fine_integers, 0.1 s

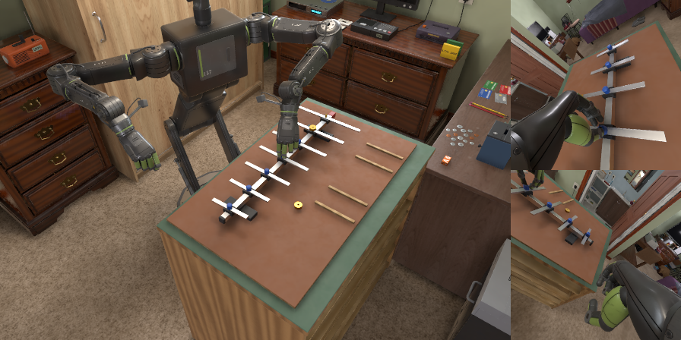R 347 -420 1015, 0 0 -100, 97 26 0, 15, tips 18 26 107, 17 68 107, 6 43 74, -10 40 66, -21 39 60. L 494 16 956, 1 0 -100, -75 67 -1, 7, tips 13 -33 125, 23 -56 125, 6 -56 125, -10 -40 66, -21 -39 60. Base. Camera 1346 -651 1926, -60 39 -70, 56 83 -3
34654,-41964,101480,-19155,-24898,2,1492,1758,2573,10663,1742,6798,10748,620,4331,7401,-964,4031,6566,-2121,3893,5952,49389,1604,95641,-12805,28613,-75,745,1261,-3343,12537,2342,-5590,12541,641,-5587,12541,-972,-3997,6595,-2146,-3897,5956,0,0,0

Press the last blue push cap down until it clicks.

34860,-41990,101396,-19142,-24888,17,1523,1749,2544,10722,1740,6800,10743,622,4339,7368,-973,3999,6495,-2069,3941,5965,49448,1783,93748,-12823,28642,-17,0,1604,-3897,12435,2337,-5600,12515,641,-5542,12464,-975,-3999,6571,-2042,-3847,5919,22,-1,-2
